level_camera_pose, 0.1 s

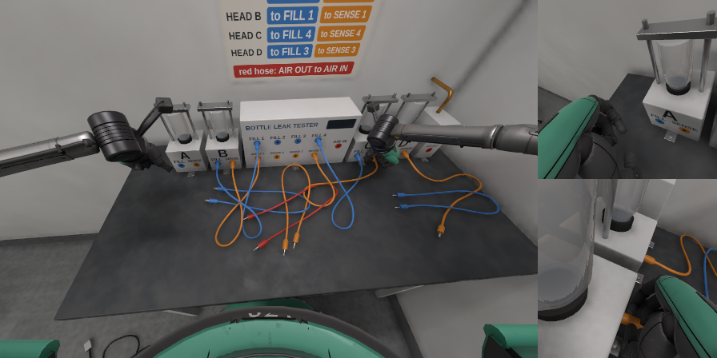R 373 479 480, -12 94 31, 99 10 8, 0, tips 12 37 104, 18 58 108, 7 45 62, -10 43 56, -22 42 51. L -292 372 354, 16 96 22, 81 0 -58, 14, tips 17 -27 107, 17 -67 108, 6 -44 74, -10 -40 66, -21 -39 59. Base. Head 0 47. Camera 1351, 0 78 63, 100 0 0
R593620370488594531599510508000t500500500i500500500m500500500r500500500l500500500 L427593339516596522581500442014t500500500i500500500m500500500r500500500l500500500 B500500500 E500500

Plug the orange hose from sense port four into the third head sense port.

R593620372488594531599510509000t507521488i505478485 L427593339516596521581499442014t500501500
